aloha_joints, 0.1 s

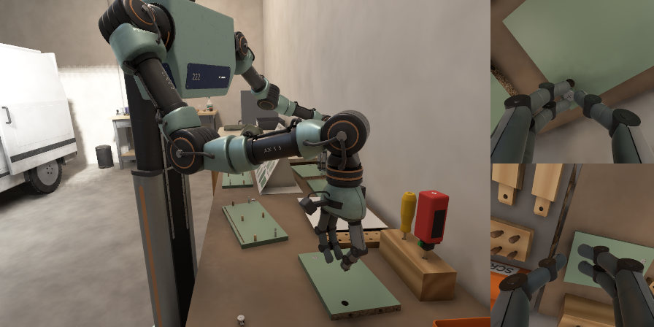R joints 26 3 78 3 -104 -140, 553 -258 148, 0 0 -100, -76 65 0, 13, tips 0 -16 146, 12 15 147, -12 14 146. L joints 2 53 48 60 -68 -127, 327 684 50, 0 0 -100, 3 100 0, 3, tips 0 10 145, 12 -11 146, -12 -9 146. Torso joints 819. Base. Camera 618 -749 458, -44 86 -25, 89 45 -4
[0.036, 0.932, 0.835, 1.042, -1.189, -2.220, 0.02, 0.000, 0.010, 0.145, 0.012, -0.011, 0.146, -0.012, -0.009, 0.146, 0.459, 0.050, 1.361, 0.045, -1.822, -2.451, 0.10, 0.000, -0.016, 0.146, 0.012, 0.015, 0.147, -0.012, 0.014, 0.146, 0.819, 0.000, 0.000, 0.000]

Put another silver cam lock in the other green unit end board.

[0.033, 0.921, 0.815, 1.040, -1.173, -2.278, 0.00, 0.000, 0.004, 0.142, 0.012, -0.006, 0.145, -0.012, -0.003, 0.144, 0.459, 0.050, 1.361, 0.045, -1.822, -2.451, 0.11, 0.000, -0.015, 0.145, 0.012, 0.014, 0.147, -0.012, 0.014, 0.146, 0.819, 0.000, 0.000, 0.000]
